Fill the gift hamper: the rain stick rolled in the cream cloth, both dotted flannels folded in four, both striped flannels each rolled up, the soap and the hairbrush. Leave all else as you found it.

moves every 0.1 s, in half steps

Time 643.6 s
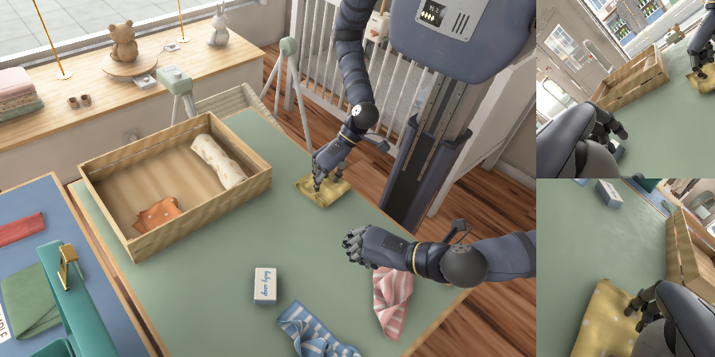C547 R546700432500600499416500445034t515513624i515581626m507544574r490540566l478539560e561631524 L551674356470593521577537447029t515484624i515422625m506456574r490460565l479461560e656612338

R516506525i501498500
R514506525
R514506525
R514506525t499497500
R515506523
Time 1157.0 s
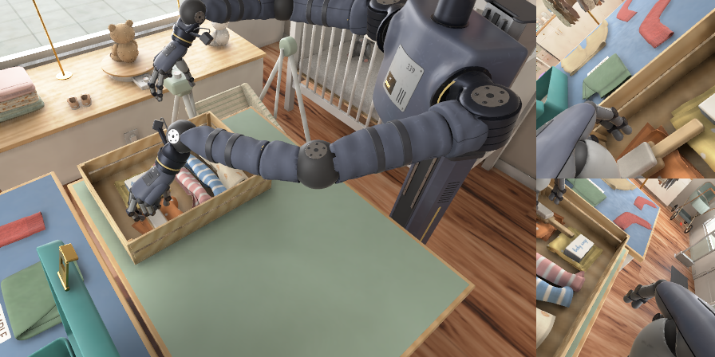C547 R433659485505600504419507441094t515492624i524601625m506601626r490540566l478539559e512619546 L431687394500600500580499560054t515487624i524419626m506419626r490460566l478461559e525627376

L504484503t500517500i500484500m500483500
L506474503500502498500t500520500i500485501m500481500
L508468503502504498500i500491500
L512462504502504498500i500494499
L516462503502504498500
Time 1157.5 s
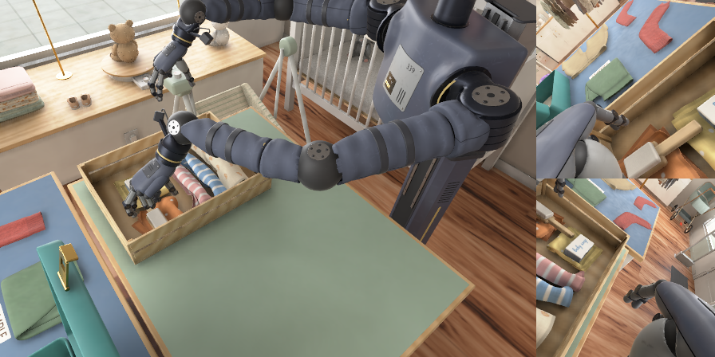C547 R433659485505600504419507441094t515492624i524601625m506601626r490540566l478539559e512619546 L433680395501600501582498558093t515509624i524402627m507398626r490460566l478461559e526625372

L519460507501506496500
L521462508501508496500i500497499
L523464508502508498500e505480470
L525466506502508498500
L530464505501510496500
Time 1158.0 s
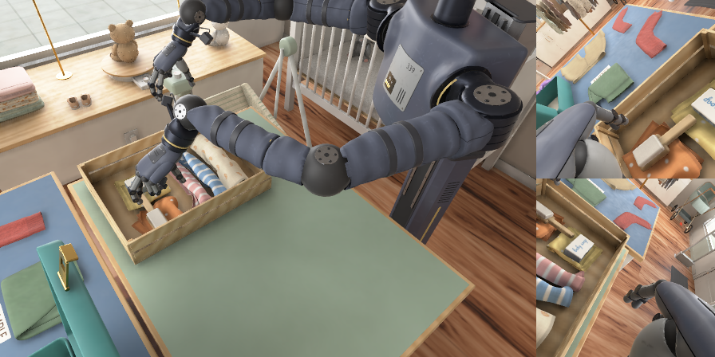C547 R433659485505600504419507441094t515492624i524601625m506601626r490540566l478539559e512619546 L439670397503600502585496552094t515509624i524400626m507398626r490460566l478461559e527620365

L535468508501514496500
L539468507502514498500
L544468505502516498500
L548468504501518496500
L552470505501518496500
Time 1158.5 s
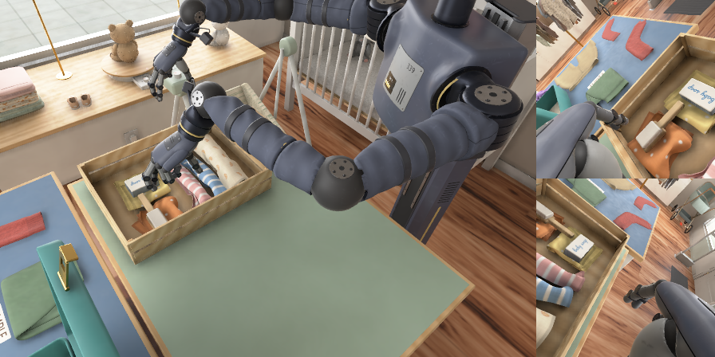C547 R433659485505600504419507441094t515492624i524601625m506601626r490540566l478539559e512619546 L450661399506600503592494540094t515509624i524400626m507398626r490460566l478461559e531618355

L558470505501520496500
L562472506501522496500e526486456
L566472505501524496500e525484458
L568474505502524498500e530490456
L572474504502526498500
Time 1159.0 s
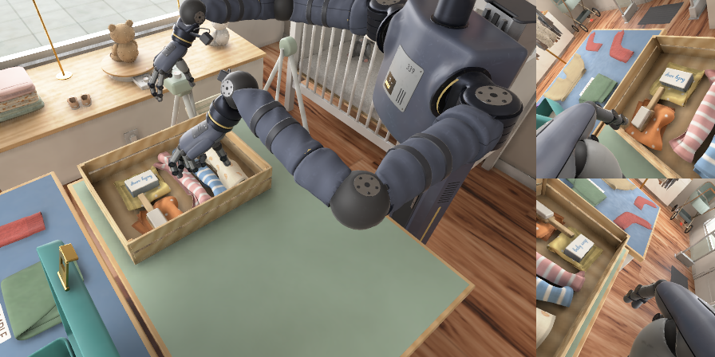C547 R433659485505600504419507441094t515492624i524601625m506601626r490540566l478539559e512619546 L466654400508600502598492521094t515509624i524400626m507398626r490460566l478461559e539615343

L574474504501526496500
L572478504501526496500
L566482505501524496500
L554488503500520498500
L538492502500514498500
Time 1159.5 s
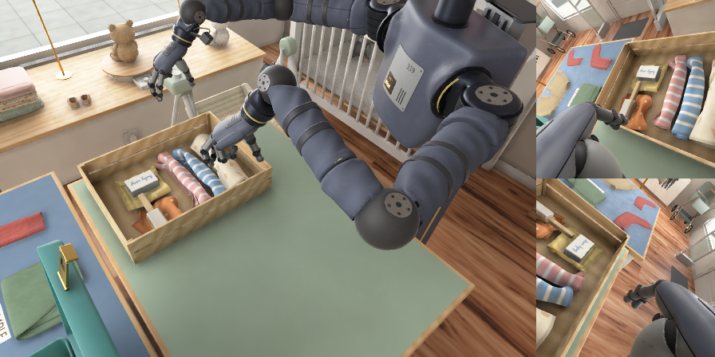C547 R433659485505600504419507441094t515492624i524601625m506601626r490540566l478539559e512619546 L484648401510600500600490499094t515509624i524400626m507398626r490460566l478461559e547614334

L520494501
L506498501500502498500
hold
hold
hold
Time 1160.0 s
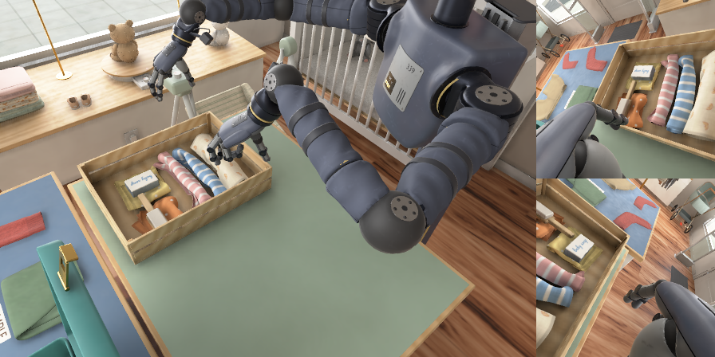C547 R433659485505600504419507441094t515492624i524601625m506601626r490540566l478539559e512619546 L487648402511599500599489495094t515509624i524400626m507398626r490460566l478461559e548614333

hold
hold
hold
hold
hold
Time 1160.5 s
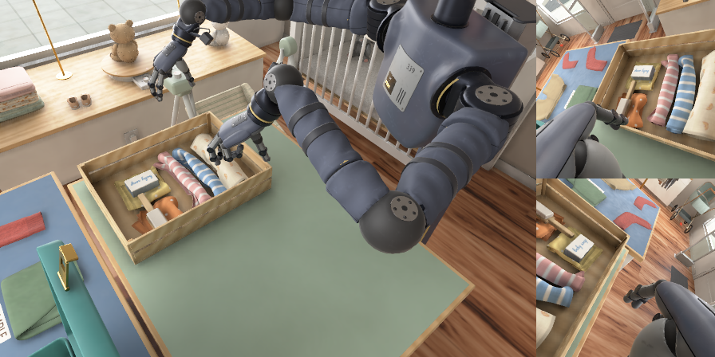C547 R433659485505600504419507441094t515492624i524601625m506601626r490540566l478539559e512619546 L487648402511599500599489495094t515509624i524400626m507398626r490460566l478461559e548614333

hold
hold
hold
hold
hold
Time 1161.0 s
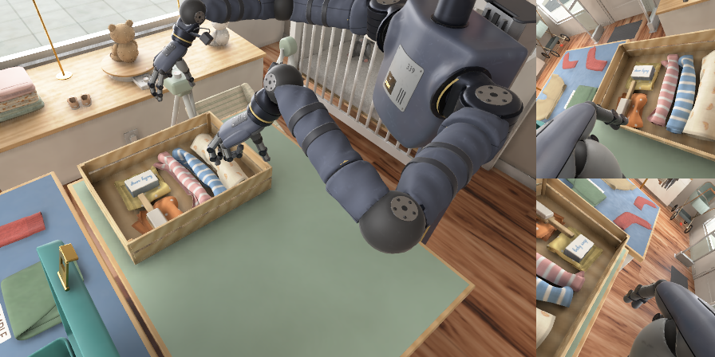C547 R433659485505600504419507441094t515492624i524601625m506601626r490540566l478539559e512619546 L487648402511599500599489496094t515509624i524400626m507398626r490460566l478461559e548614333

done
